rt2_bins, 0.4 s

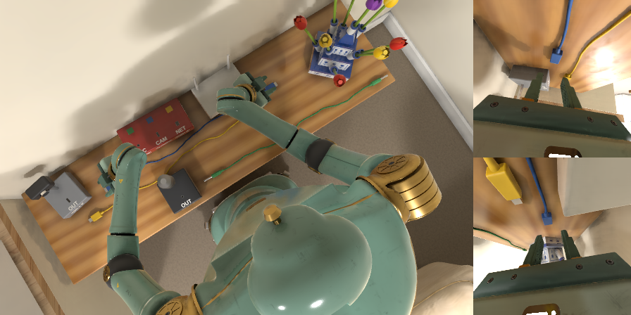R 430 -241 58, 7 -70 -71, 100 10 0, 36. L 431 354 62, 1 65 -76, -100 1 -1, 36. Base. Camera 205 26 1227, 7 -5 -100, -54 -84 0

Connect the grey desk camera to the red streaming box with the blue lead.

0 125 120 110 128 128 128 161 131 124 108 128 128 128 172 128 128 128
